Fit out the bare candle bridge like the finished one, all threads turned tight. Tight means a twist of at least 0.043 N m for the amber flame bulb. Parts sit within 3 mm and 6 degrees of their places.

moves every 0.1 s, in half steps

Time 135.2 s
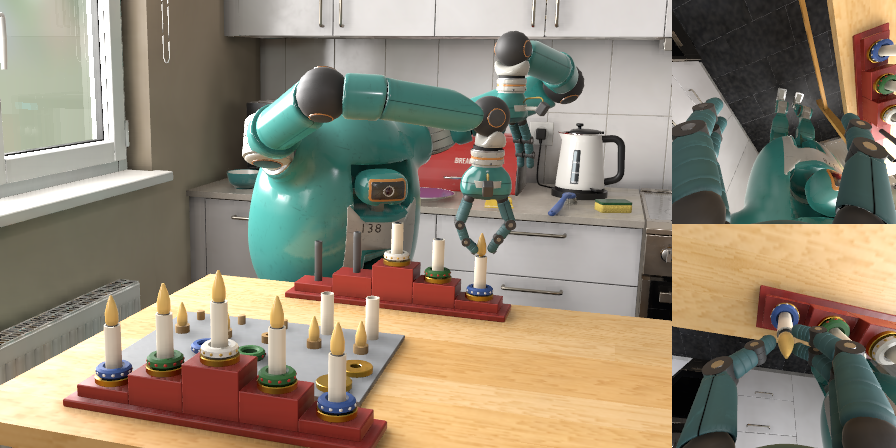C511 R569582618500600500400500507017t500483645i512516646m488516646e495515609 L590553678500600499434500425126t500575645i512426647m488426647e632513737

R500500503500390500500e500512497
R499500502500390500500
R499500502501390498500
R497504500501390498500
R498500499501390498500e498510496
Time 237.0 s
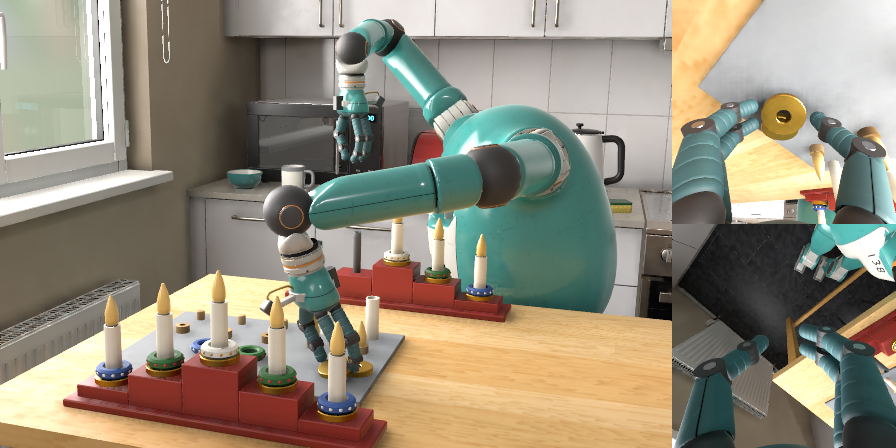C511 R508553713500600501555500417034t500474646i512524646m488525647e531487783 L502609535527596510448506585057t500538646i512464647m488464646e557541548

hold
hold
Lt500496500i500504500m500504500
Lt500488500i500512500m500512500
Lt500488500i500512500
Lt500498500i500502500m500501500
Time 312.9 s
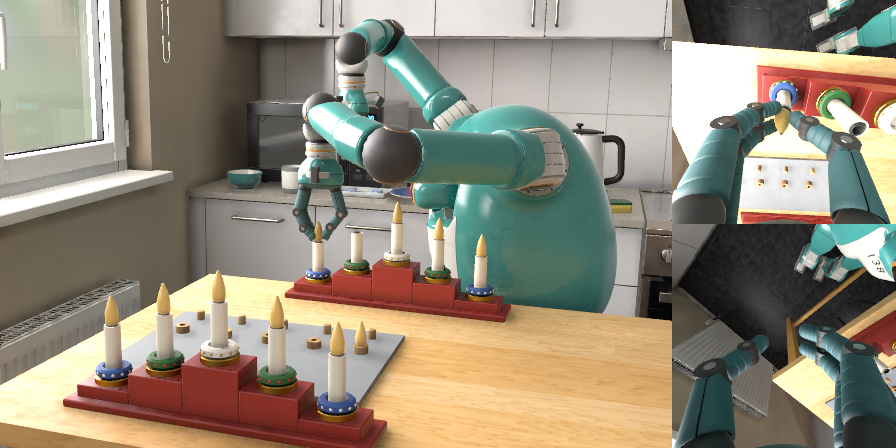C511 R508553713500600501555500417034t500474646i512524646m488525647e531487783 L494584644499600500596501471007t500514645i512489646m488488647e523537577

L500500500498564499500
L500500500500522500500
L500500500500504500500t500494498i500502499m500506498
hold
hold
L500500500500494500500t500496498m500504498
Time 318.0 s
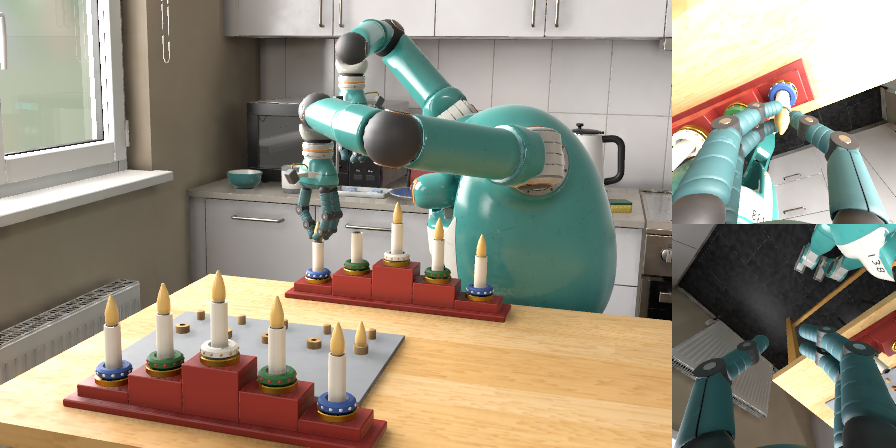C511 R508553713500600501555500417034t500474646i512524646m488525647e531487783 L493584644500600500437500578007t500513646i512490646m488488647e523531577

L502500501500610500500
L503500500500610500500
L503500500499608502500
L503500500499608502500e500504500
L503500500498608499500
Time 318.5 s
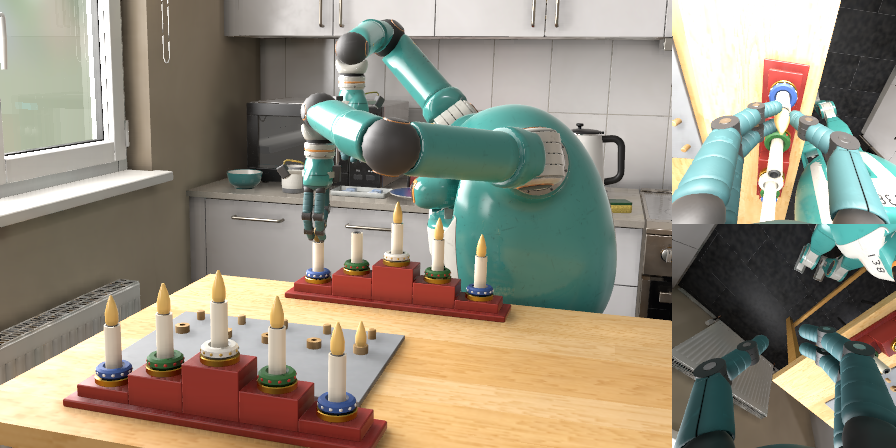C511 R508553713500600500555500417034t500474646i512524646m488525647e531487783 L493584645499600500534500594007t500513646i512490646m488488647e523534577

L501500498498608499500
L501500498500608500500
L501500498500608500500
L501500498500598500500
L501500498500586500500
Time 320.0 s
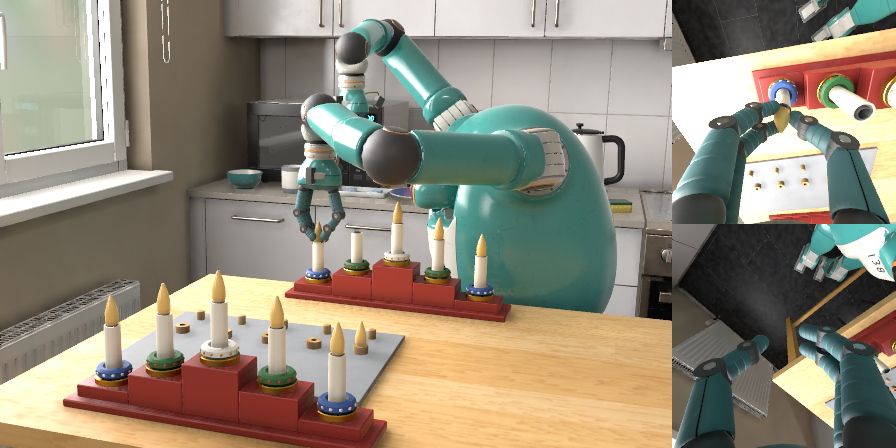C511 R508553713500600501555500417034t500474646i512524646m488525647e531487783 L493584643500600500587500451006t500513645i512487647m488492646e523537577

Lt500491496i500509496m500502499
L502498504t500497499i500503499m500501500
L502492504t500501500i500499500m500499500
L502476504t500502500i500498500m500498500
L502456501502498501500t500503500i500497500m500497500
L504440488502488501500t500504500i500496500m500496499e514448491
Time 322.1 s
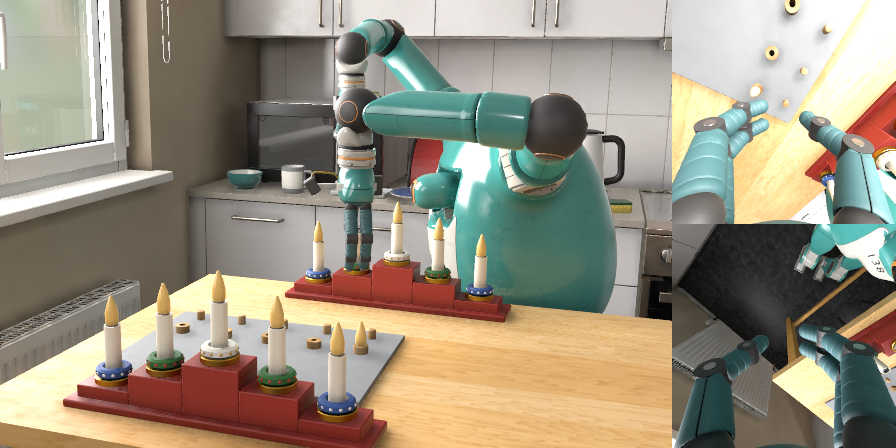C511 R508553713500600500555500417034t500474646i512524646m488525647e531487783 L510580571500600500479500598034t500526646i512475647m488475647e578522545

L517562425498434499500
L512570444498450499500
L506562469500472500500
L501544488499490502500
L500524497
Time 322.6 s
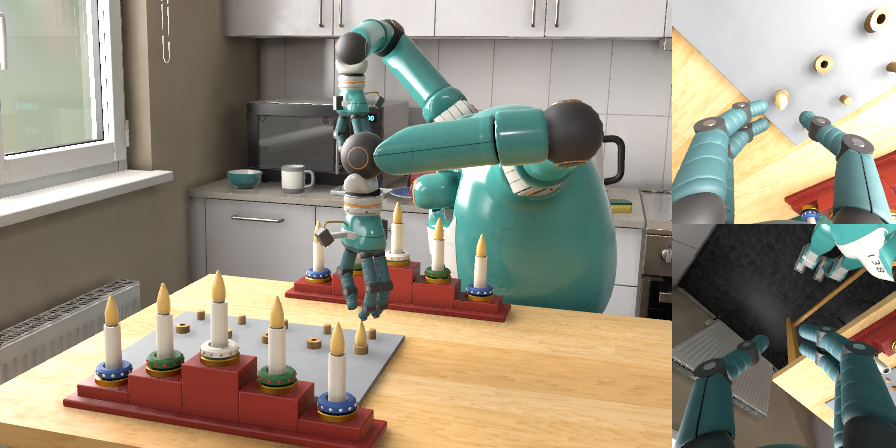C511 R508553713500600501555500417034t500474646i512524646m488525647e531487783 L513594560500600500449500586034t500526646i512475647m488475647e584524544

hold
L500500500500500500500
hold
L500502500t500495500i500506500m500504500
L500510500t500494500m500505500
L498520499t500494500i500506500m500505500
L498528499t500494500i500506500m500505500
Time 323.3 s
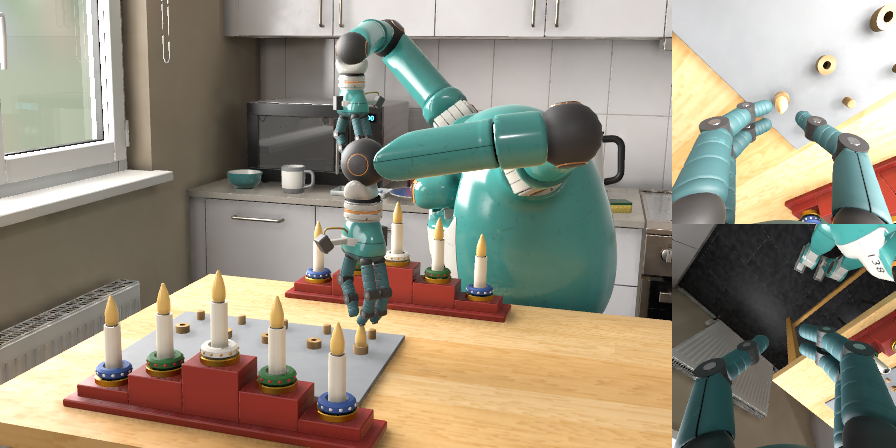C511 R508553713500600501555500417034t500474646i512524646m488525647e531487783 L512598560500600500449500586024t500521646i512480647m488479647e583525543

L498534499t500494500i500506500m500505500
L500532500t500494500i500506500m500505500
L500526500t500494500i500507500m500505500
L500518500t500494500i500507500m500505500
L500510500t500494500i500507499m500505500
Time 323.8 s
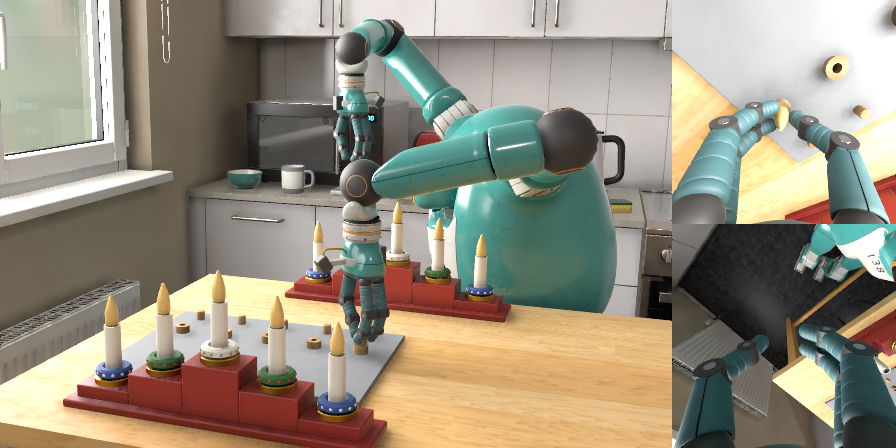C511 R508553713500600501555500417034t500474646i512524646m488525647e531487783 L512605560500600500449500586010t500513646i512487647m488485647e582527543

L500506500t500497498i500503498m500502499
Lt500494497i500504498m500505498
Li500504498
hold
hold
L501490498
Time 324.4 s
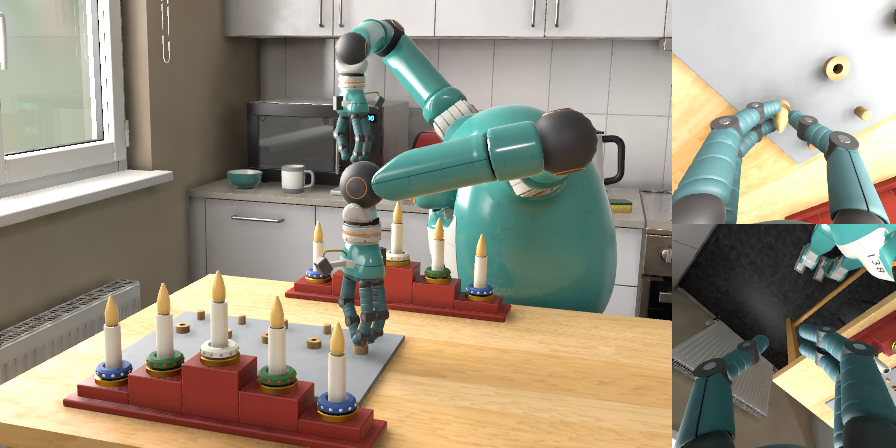C511 R508553713500600501555500417034t500474646i512524646m488525647e531487783 L512606560500600500449500586008t500512646i512489647m488486647e582528543

L500474500
L500448507500494500500
L501430516500486500500
L502424534502470501500
L500426553502454501500
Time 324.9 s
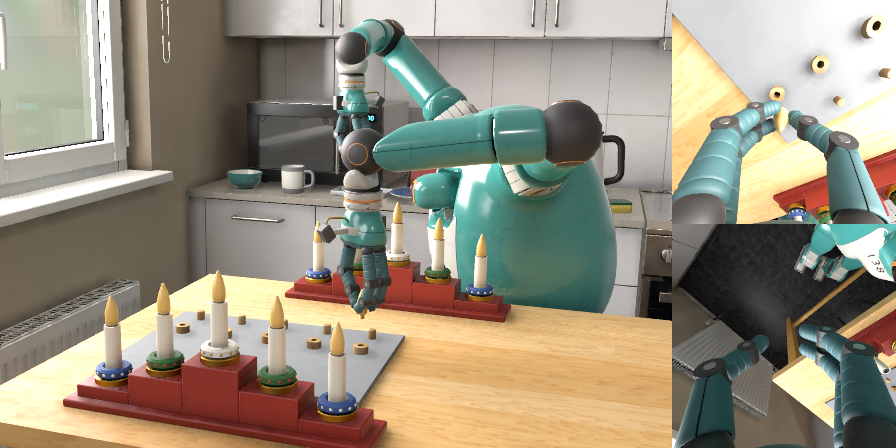C511 R508553713500600501555500417034t500474646i512524646m488525647e531487783 L512593562500600500442500582008t500512646i512489647m488486647e584524544

L500434567501440498500
L500446580501428498500
L499458587501420498500e461494506
L500466590501416498500e453492510
L500474593501416498500e445492514
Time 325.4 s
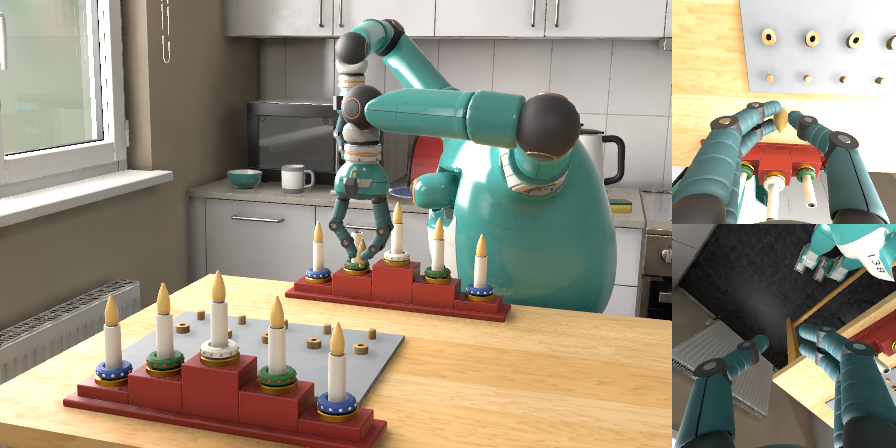C511 R508553713500600501555500417034t500474646i512524646m488525647e531487783 L512578583500600500405500531008t500512646i512489647m488486647e575522545

L500480593500414500500
L499484592502414501500
L499490592503414500500
L499492592503416500500
L500494593501416498500
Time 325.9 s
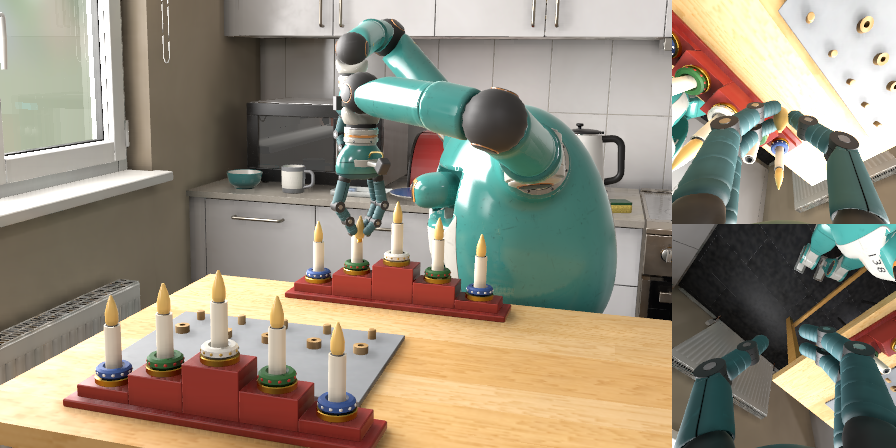C511 R508553713500600501555500417034t500474646i512524646m488525647e531487783 L512573611500600500415500447008t500512646i512489647m488486647e557521552

L501496591501414498500e432480544
L501498588500416500500
L500498580502424501500
L500500567502436501500
L501506546502456501500
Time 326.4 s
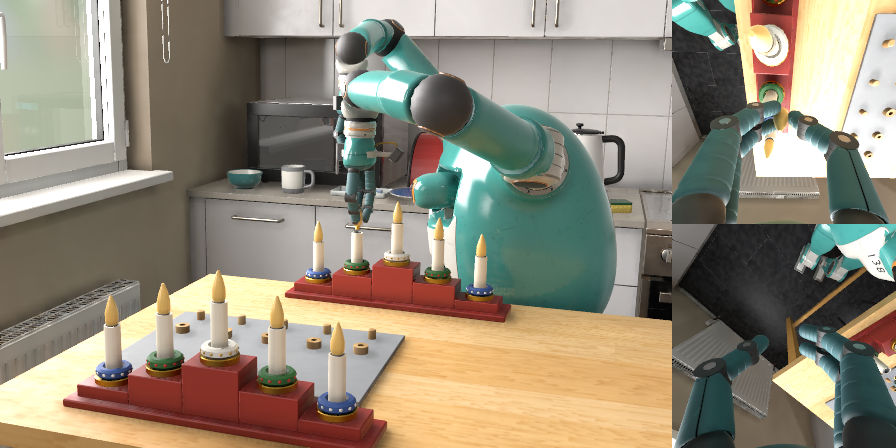C511 R508553713500600501555500417034t500474646i512524646m488525647e531487783 L512573633500600500472500404008t500512646i512489647m488486647e539516565

L501510526502476501500
L500508510501488498500
L499504502501496498500
hold
hold
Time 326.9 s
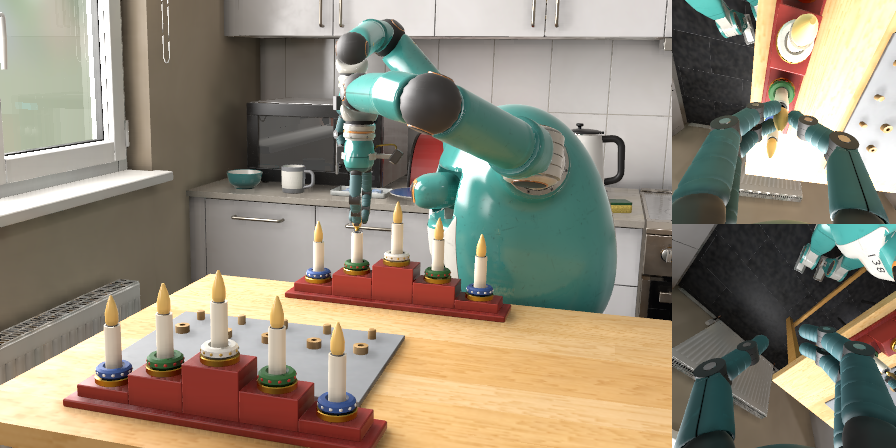C511 R508553713500600501555500417034t500474646i512524646m488525647e531487783 L512574637500600500484500401008t500512646i512489647m488486647e537516567

L500502500
L499504502
L499506502
L500508500
L500508500
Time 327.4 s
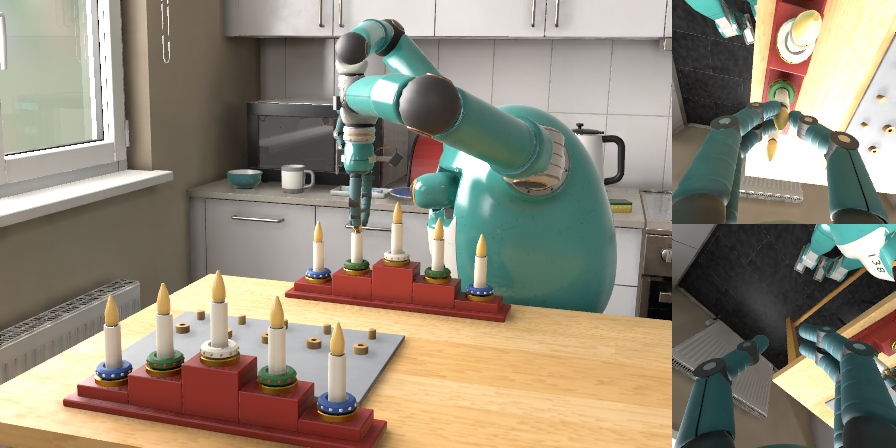C511 R508553713500600501555500417034t500474646i512524646m488525647e531487783 L512576637500600500483500401008t500512646i512489647m488487647e537516567

L498506499
hold
hold
L497504500500548500500t500493497m500505498
L497504500500598500500t500492496i500506498m500506498
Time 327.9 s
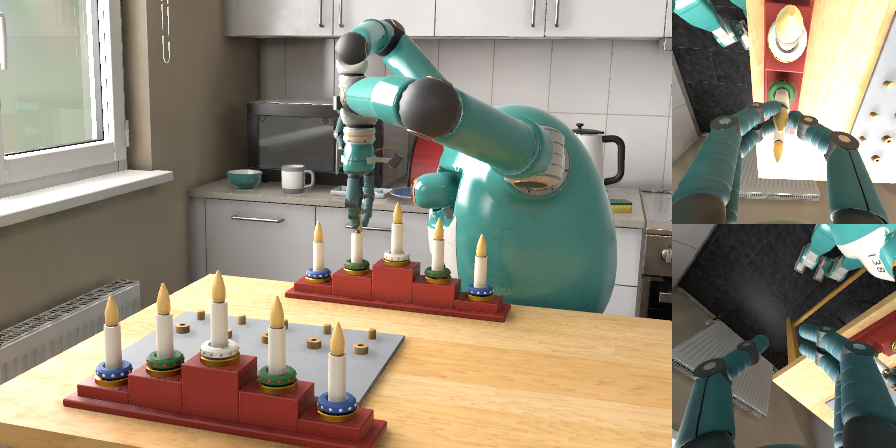C511 R509553713500600501555500417034t500474646i512524646m488525647e531487783 L512576637500600501460501408007t500512645i512489647m488487646e536517567

L496504502497614500500t500491496e490514503
L496504502497616500500
L496504502500618500500
L498504503500616500500
L498504503499616502500
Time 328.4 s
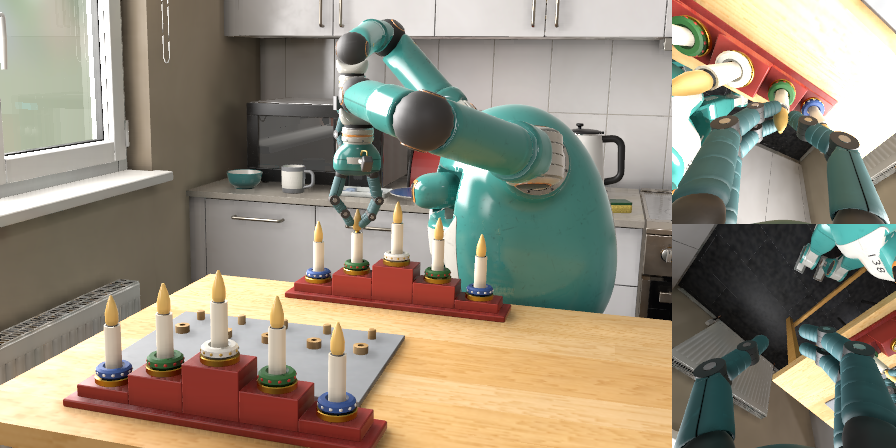C511 R509553713500600501555500417034t500474646i512524646m488525647e531487783 L511576638500600500400500493007t500512645i512489647m488487646e534522567

L499504504497616500500
L500504503498616499500e492514504
L500504503500618500500
L500504503500618500500
L502504501500616500500
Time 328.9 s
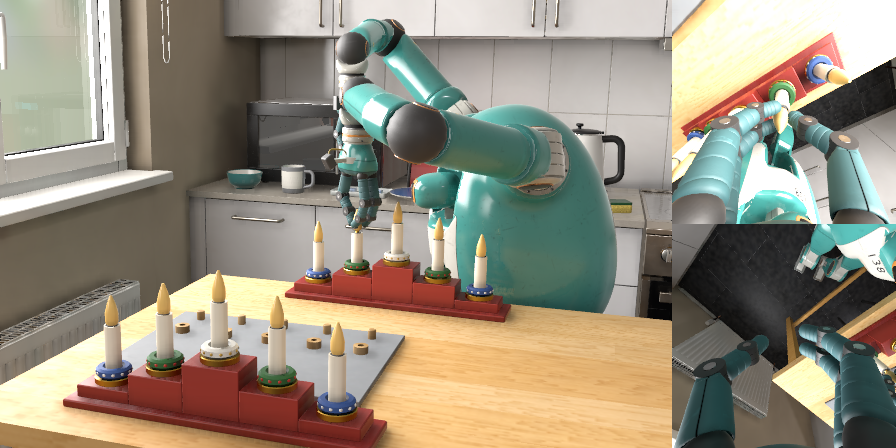C511 R509553713500600501555500417034t500474646i512524646m488525647e531487783 L511576638500600500448500585007t500512645i512489647m488487646e532527568

L502504501500616500500
L502504501499616502500e493516502
L503504500499616502500
L503504500498618499500
L503504500498618499500e499514502
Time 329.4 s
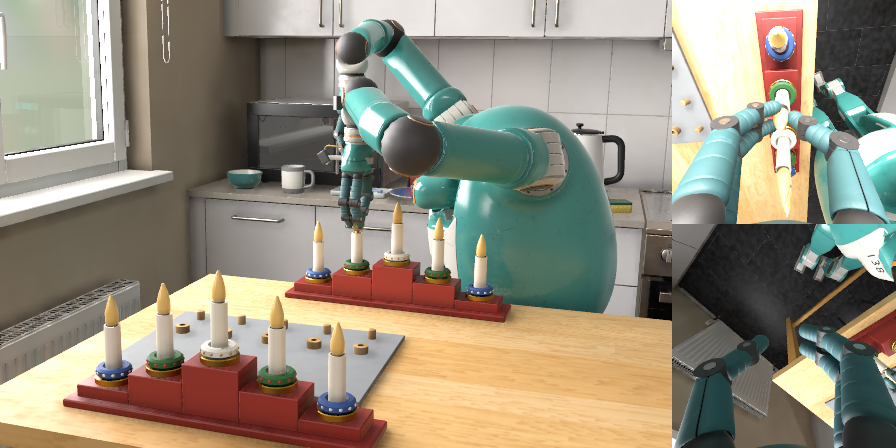C511 R509553713500600500555500417034t500474646i512524646m488525647e531487783 L512576639500600500552500586007t500512645i512489647m488487646e530532568

L501504498500616500500e505494496
L502504497500616500500
L501504496500616500500e500512497
L500504497500616500500e505496496
L500504497500616500500e505492496
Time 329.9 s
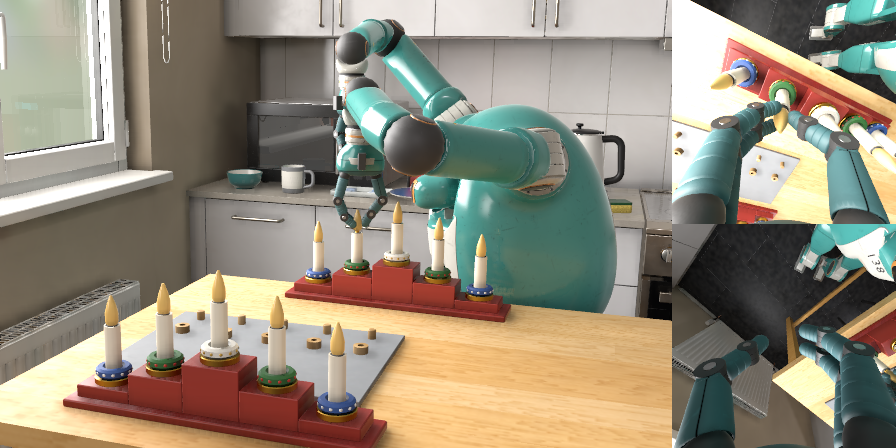C511 R508553713500600500555500417034t500474646i512524646m488525647e531487783 L513576638500600500600500505007t500512645i512489647m488487646e531532567

L500504497500616500500
L498504496498608499500
L498502499498568499500
L498502499500524500500
hold
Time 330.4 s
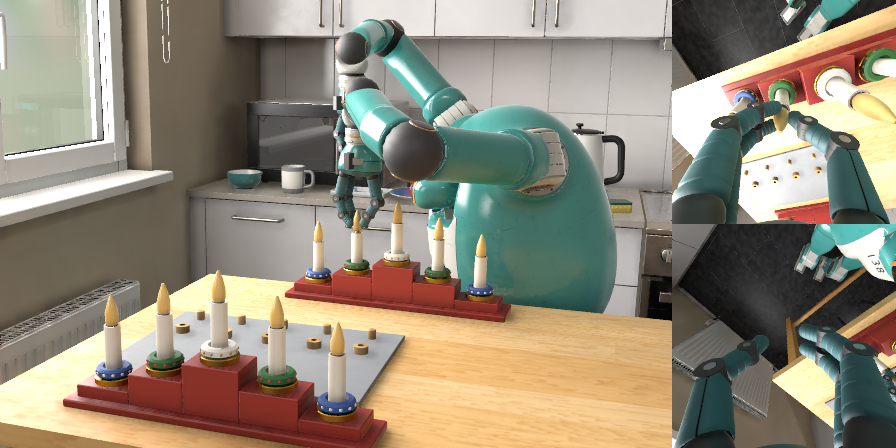C511 R509553713500600501555500417034t500474646i512524646m488525647e531487783 L513576637500600500577500436007t500512645i512489647m488487646e531534567

hold
L499504502500494500500t500494497i500504498m500505498
L499504502500482500500t500498499i500501499m500502499
L499502502500444500500t500501500i500499500m500499500
L500502503500406500500t500502500i500497500m500497500e506480499
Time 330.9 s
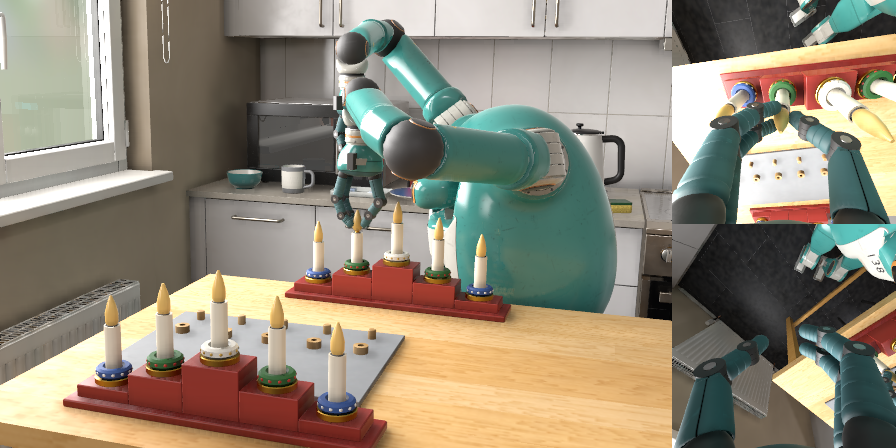C511 R508553713500600501555500417034t500474646i512524646m488525647e531487783 L513576638500600500592500461009t500514645i512489646m488486646e531534567

L500502503500390500500t500503500i500496500m500496500
L499502502500388500500i500496500
L499502502500388500500t500502500m500498500
L498498503502388501500i500497500m500500501e504478501
L498498503502388501500t500501500
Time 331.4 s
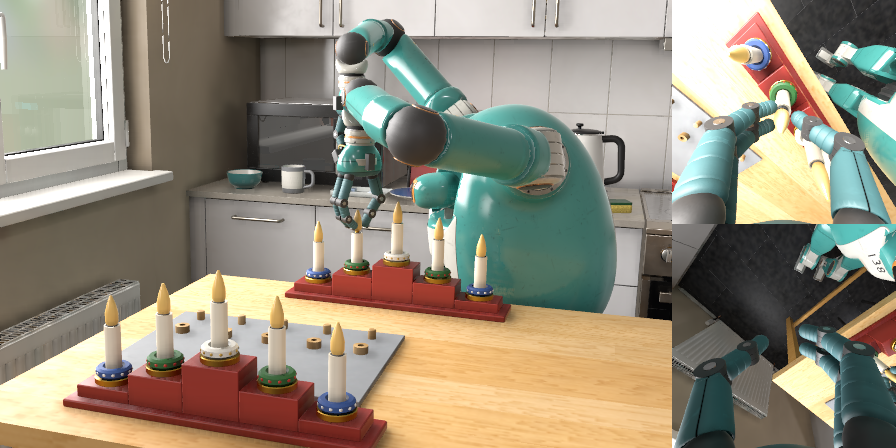C511 R508553713500600501555500417034t500474646i512524646m488525647e531487783 L512576638499600500579500562016t500517645i512484646m488483647e532528568

L497500500500388500500t500501500
L497500500501386498500
L497500500502386501500e507478500
L496500499502388501500
L497500498500388500500
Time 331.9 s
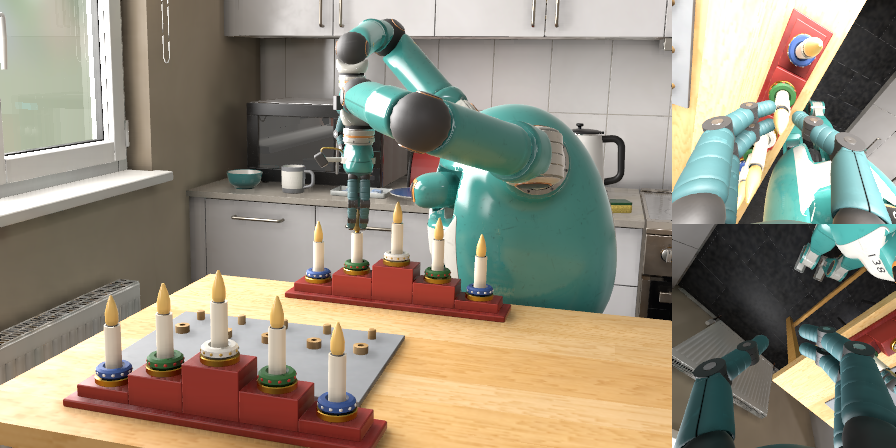C511 R508553713500600500555500417034t500474646i512524646m488525647e531487783 L512576638500600500484500599017t500517645i512483646m488483647e533523568

L497502498500388500500
L498500499502388501500e507480500
L500500497502388501500
L500498497500388500500
L500500497501388498500
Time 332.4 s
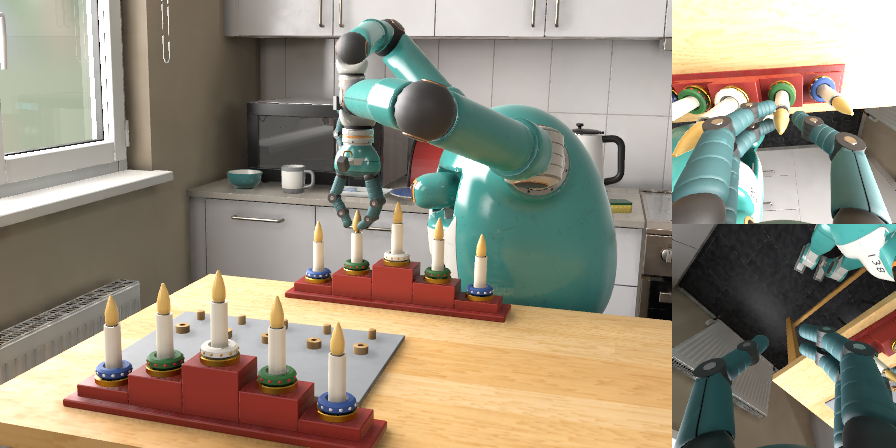C511 R508553713500600501555500417034t500474646i512524646m488525647e531487783 L511576638500600500406500534017t500517645i512483646m488483647e535519568

L500500497503388500500e510480500
L500500497502386501500
L500500497500386500500
L501500498500388500500
L502500497500388500500e509480502
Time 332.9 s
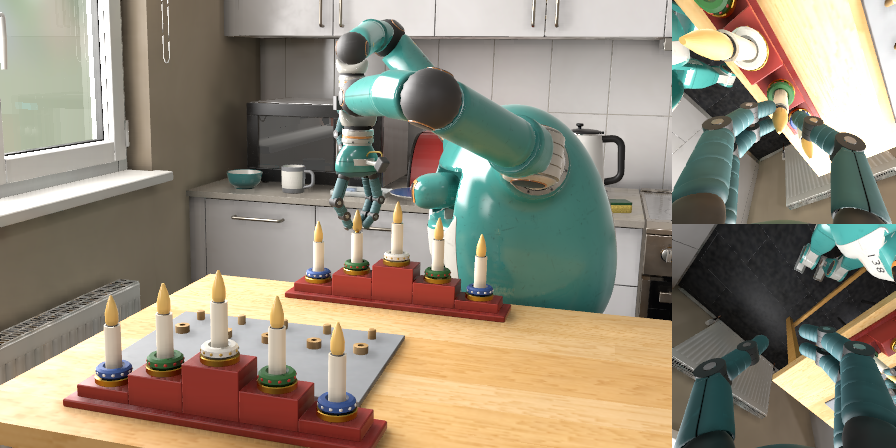C511 R508553713500600501555500417034t500474646i512524646m488525647e531487783 L511577637500600500425500433017t500517645i512483646m488483647e537514568

L504500498502388501500
L503500500502396501500
L502500501501434498500
L500500500
hold
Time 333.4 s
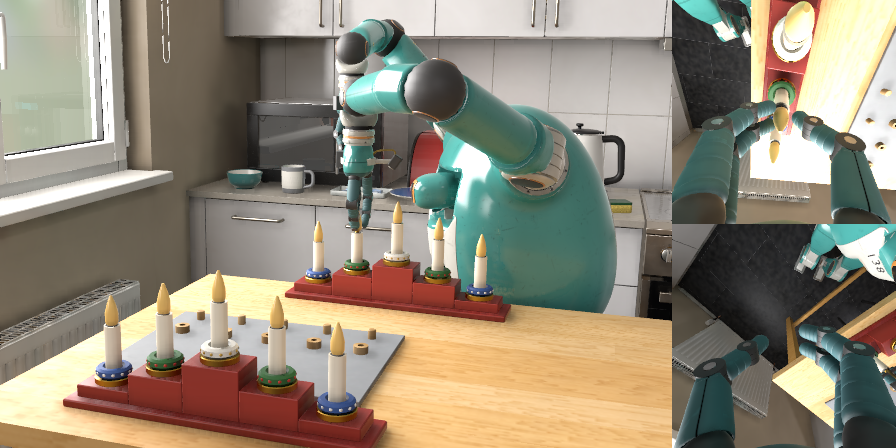C511 R508553713500600501555500417034t500474646i512524646m488525647e531487783 L512577637501600500477500403017t500517645i512483646m488483647e538511568

hold
L500500500500504500500t500496500i500504500m500505499
L500500500500508500500t500495500i500505500m500506499
L500500500500518500500m500506500
L500500500499530502500t500495500i500501500m500501500
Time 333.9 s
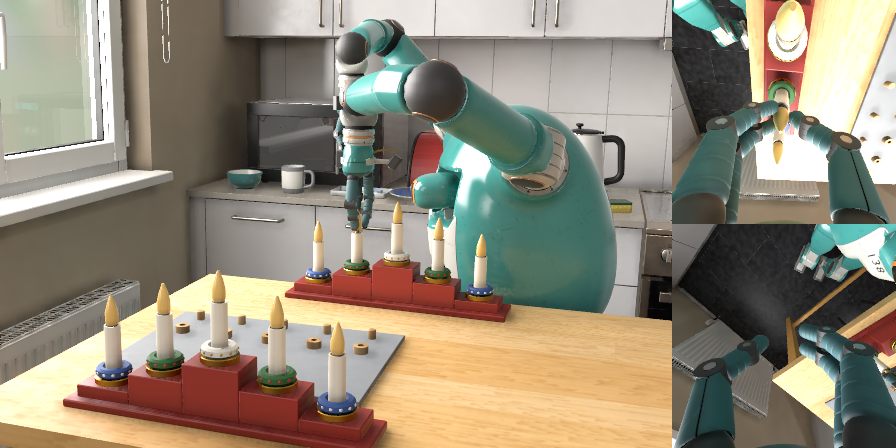C511 R508553713500600500555500417034t500474646i512524646m488525647e531487783 L512576637500600500467500406010t500514646i512486647m488487647e538511568

L498500499499562502500t500499499i500502499m500501499e497506500
L497502500500592500500t500496498i500504498m500504498
L497502500498606499500t500493497i500507497m500507497
L497500500498610499500t500492497i500507498e493514500
L499500502500610500500t500493497
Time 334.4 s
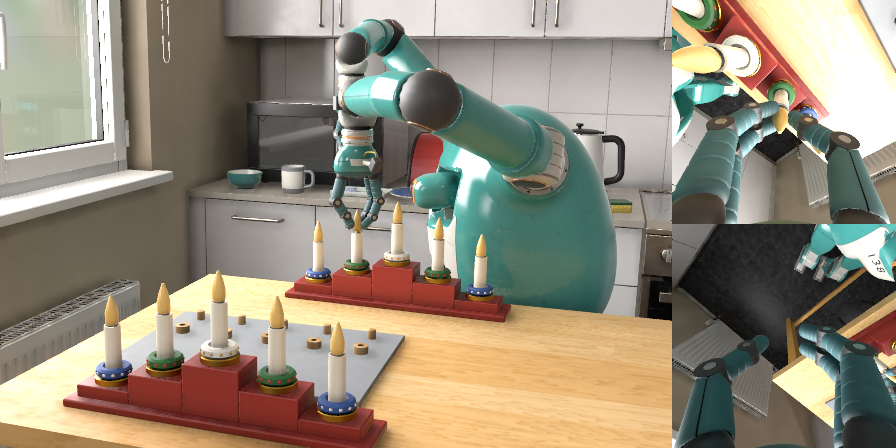C511 R508553713500600500555500417034t500474646i512524646m488525647e531487783 L511577637500600500406500467008t500512645i512487646m488487646e537515568

L499500502500610500500
L499500502498610499500m500507498
L499500502497610500500e492512501
L502500501499610502500
L502500501500610500500
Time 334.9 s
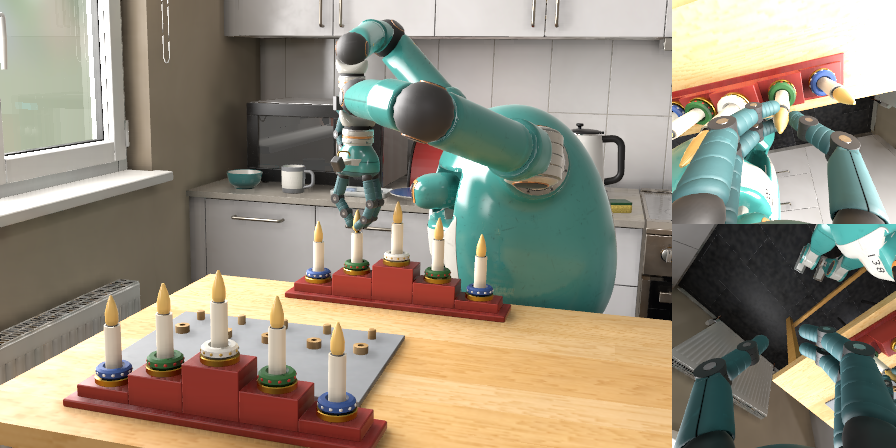C511 R508553713500600500555500417034t500474646i512524646m488525647e531487783 L511577638500600500424500565007t500512645i512487646m488488646e534519568

L500500500500610500500
L500500500500610500500e496514499
L502500501500610500500
L502500501500608500500
L500500500500610500500
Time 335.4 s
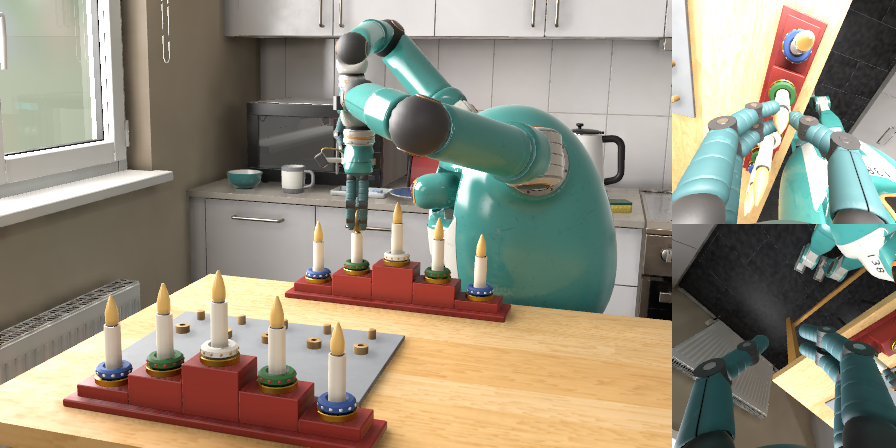C511 R508553713500600501555500417034t500474646i512524646m488525647e531487783 L512577639500600500507500600007t500512645i512488646m488488646e533524568

L500500500499610502500e497512500
L500500500499610502500
L501500498500610500500
L501500498500610500500
L501500498500610500500e497514500
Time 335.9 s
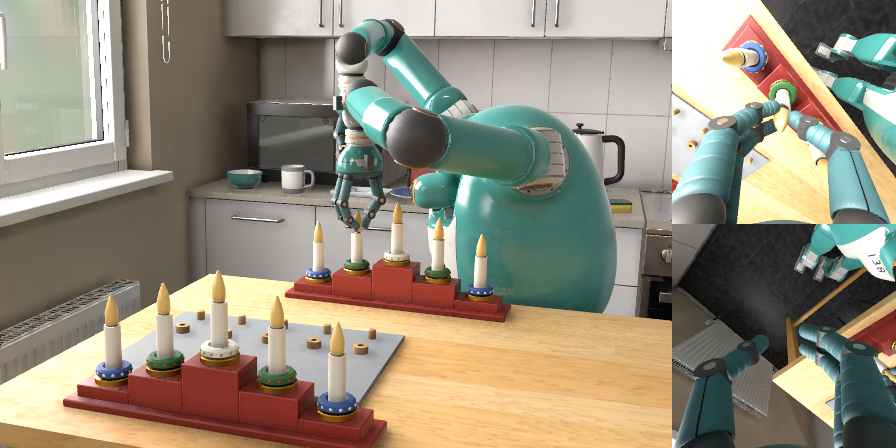C511 R508553713500600501555500417034t500474646i512524646m488525647e531487783 L513577638500600500594500535007t500513645i512488646m488488646e532529567

L501500498498610499500
L498500499500610500500
L498500499500610500500
L498500499500602500500e497512500
L500500500500564500500
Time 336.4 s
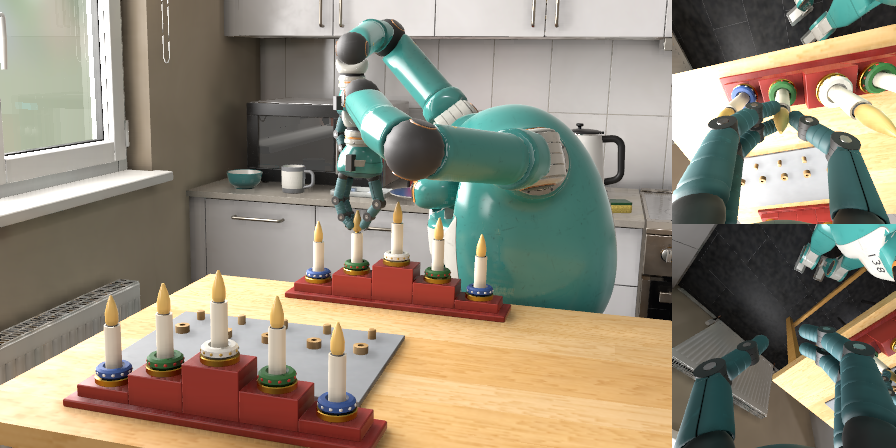C511 R508553713500600501555500417034t500474646i512524646m488525647e531487783 L513577637500600501581500442007t500513645i512488646m488488646e531534567

hold
hold
hold
L500500500500494500500t500496499i500502499m500503499
L502500501500482500500t500501500i500501500m500501500
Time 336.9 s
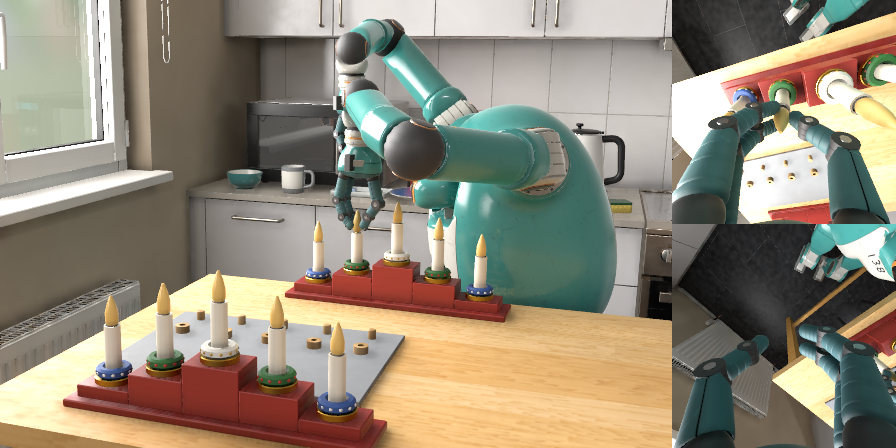C511 R508553713500600501555500417034t500474646i512524646m488525647e531487783 L513577637500600501581500442008t500513645i512488646m488488647e531534567

L500500503500444500500t500502500i500498500m500498500
L500500503500408500500t500503500i500497500m500497500
L500500503500392500500i500496500m500497500
L500500503500388500500t500502500e504478501
L499500502500386500500t500501500
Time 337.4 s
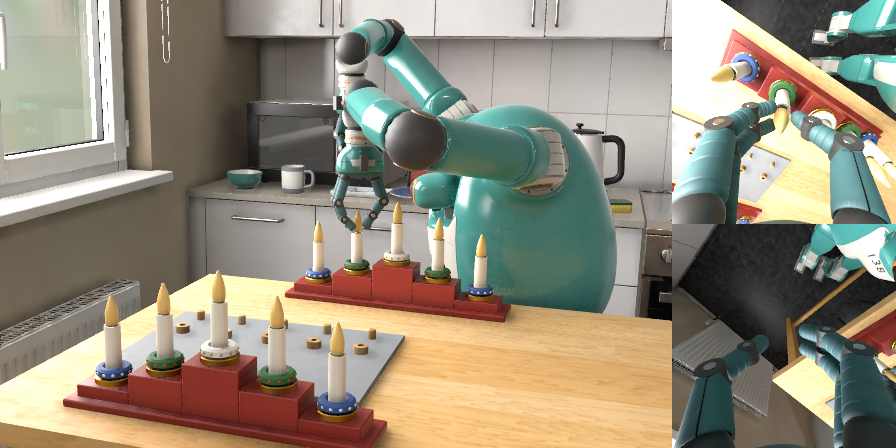C511 R508553713500600501555500417034t500474646i512524646m488525647e531487783 L513577638500600500596500527015t500516645i512484646m488484647e531530567

L498498503502386501500
L496500502502388501500m500499500
L497500500500388500500t500501500e504480501
L497500500500386500500
L497500500502386501500
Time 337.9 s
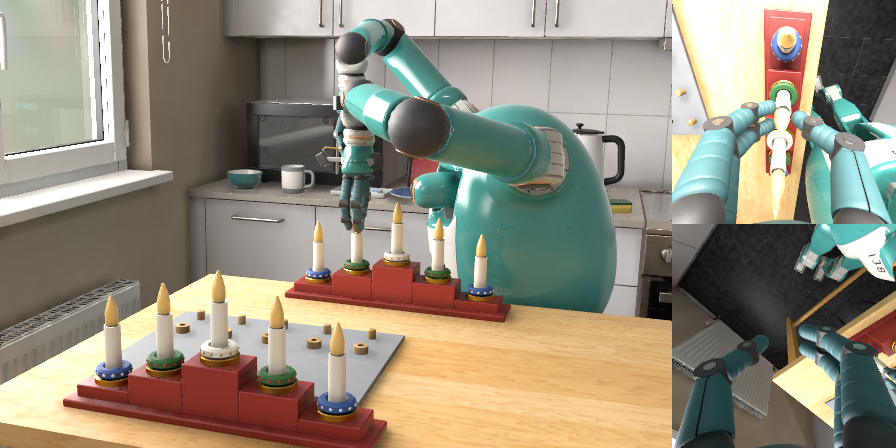C511 R508553713500600501555500417034t500474646i512524646m488525647e531487783 L512577638500600499522501598017t500517645i512484647m488484647e532525568

L497500500502388501500
L497498498500388500500e506480499
L497500498500386500500
L498500499502386501500
L500500497502388501500e510480497
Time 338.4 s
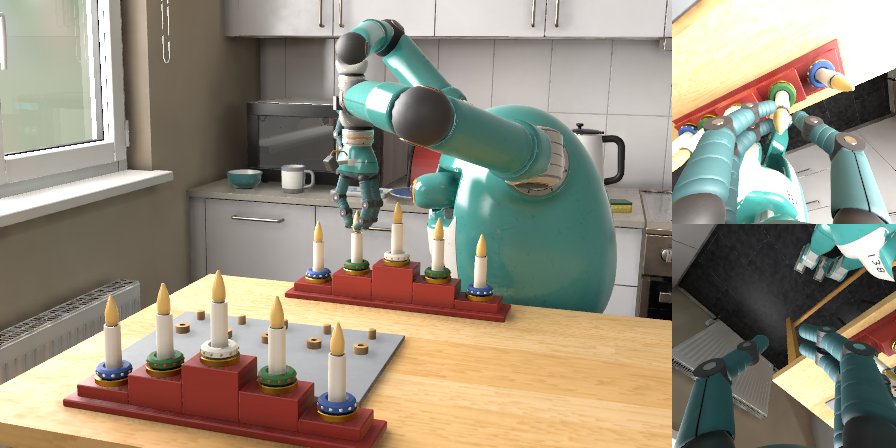C511 R508553713500600501555500417034t500474646i512524646m488525647e531487783 L511577638500600500425500566017t500518645i512484647m488483647e534521568

L500500497502388501500
L500500497500388500500
L500498497501386498500
L500500497503386500500e512478501
L500500497502388501500
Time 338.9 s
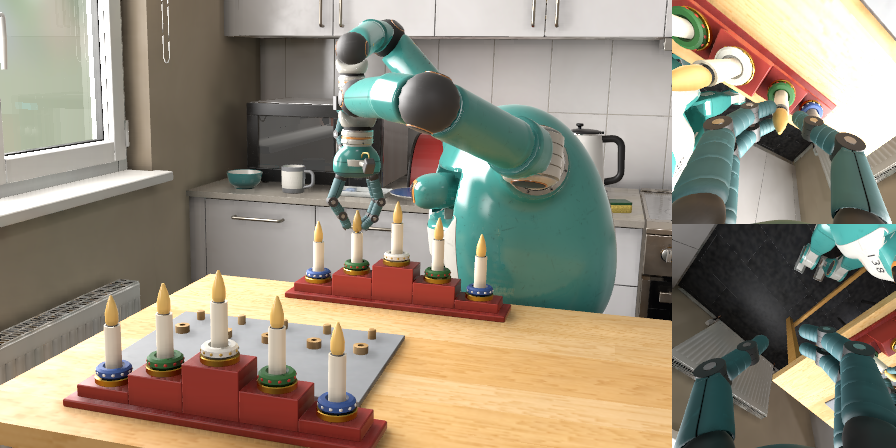C511 R508553713500600500555500417034t500474646i512524646m488525647e531487783 L511577637500600500406500465017t500518645i512484647m488483647e536516568

L502500497500388500500
L504502498500386500500
L503500500500388500500
L503498500502396501500
L500498500502434501500
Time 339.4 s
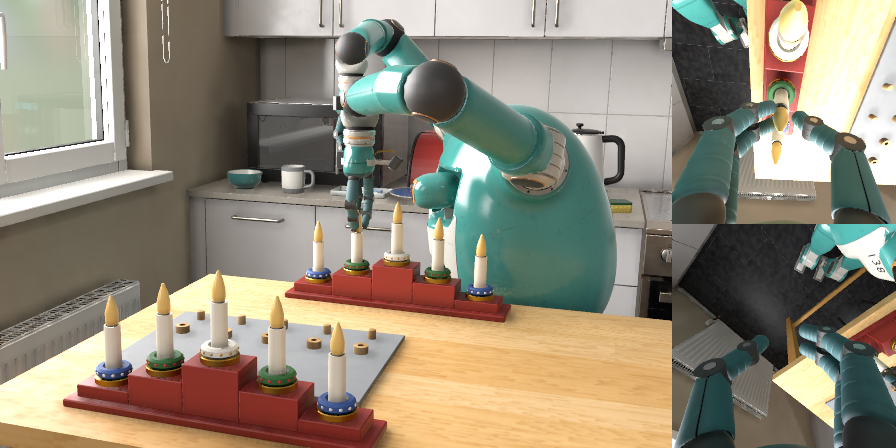C511 R508553713500600501555500417034t500474646i512524646m488525647e531487783 L512577637500600500478500402017t500518645i512484647m488483647e538511568

L500500500
hold
L500500500500500500500
hold
Lt500496500i500504500m500505500
L500500500500504500500t500495500i500505500m500506500
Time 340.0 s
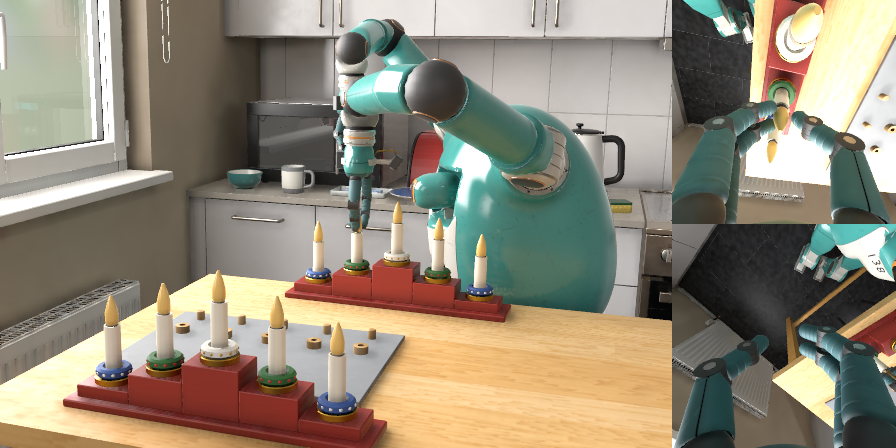C511 R508553713500600501555500417034t500474646i512524646m488525647e531487783 L512577637500600500482500402014t500516645i512485647m488485647e539511568

L500500500500508500500i500505500m500506500
L500502500498516499500t500495500i500500499e500496500
L498502499498530499500t500498499i500502499m500503499
L498500499500562500500t500496498i500505498m500505498
L498500499500594500500t500494497i500508498m500507497
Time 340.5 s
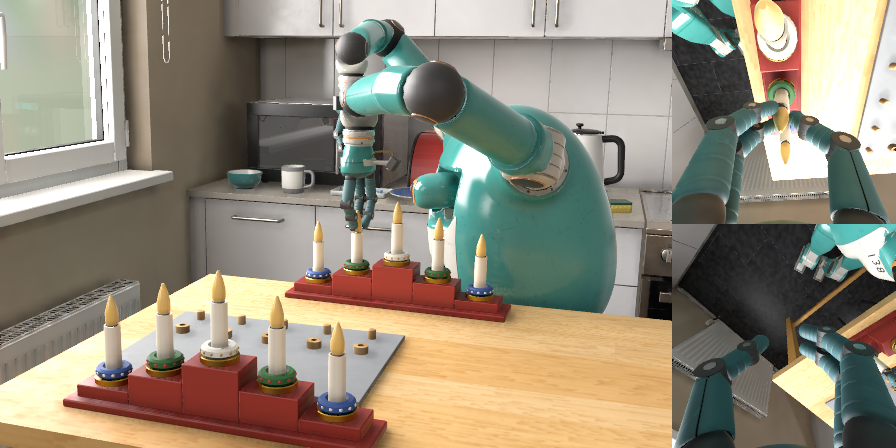C511 R508553713500600500555500417034t500474646i512524646m488525647e531487783 L512577637500600500447500415009t500513645i512486646m488488647e538512568

L497500500498608499500t500495498i500506499m500505498
L497500500498612499500t500494497i500505498m500506497e492514501
L497500500500612500500i500506498
L499500502499610502500t500493497m500507497
L499500502499610502500
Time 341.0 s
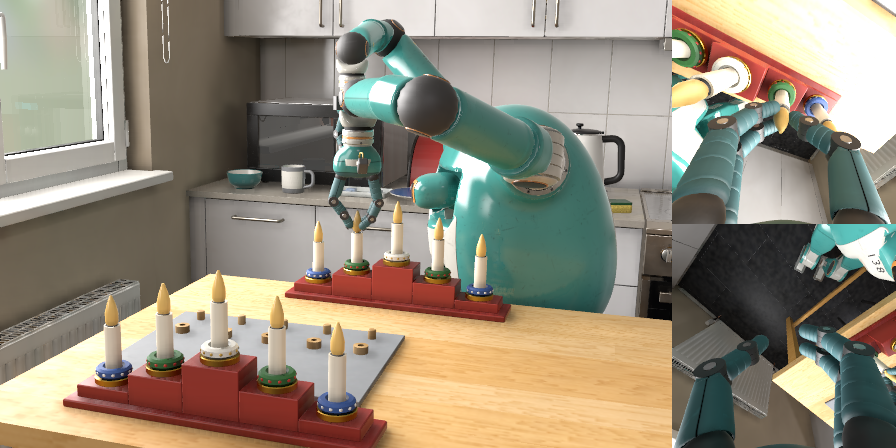C511 R508553713500600500555500417034t500474646i512524646m488525647e531487783 L511577638500600500400500504007t500513645i512488646m488488647e536517568

L499500502500612500500e494514501
L499500502498612499500
L499500502499612502500
L499500502500610500500
L500500500500610500500e494514501
